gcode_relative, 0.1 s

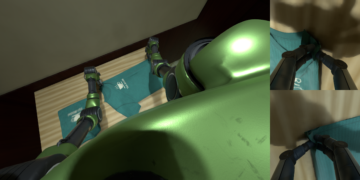R 596 -536 35, -28 2 -96, -96 7 28, 0, tips 0 -8 143, 12 5 145, -12 6 145. L 596 56 35, -27 2 -96, 96 -7 -27, 0, tips 0 5 145, 12 -8 147, -12 -9 147. Base. Camera 83 -32 865, 31 -19 -93, -52 -85 0

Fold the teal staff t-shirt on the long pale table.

T1 G91 G1 X0.0 Y0.0 Z0.0 A0.0 B0.0 C0.0 S41.1
T1 M100 (thumb) 0.0 -7.2 0.9
T1 M100 (index) 0.0 6.8 0.6
T1 M100 (middle) 0.0 6.7 0.6
T2 G91 G1 X0.0 Y0.0 Z0.0 A0.0 B0.0 C0.0 S41.4
T2 M100 (thumb) 0.0 8.7 0.1
T2 M100 (index) 0.0 -6.8 0.1
T2 M100 (middle) 0.0 -6.9 0.3
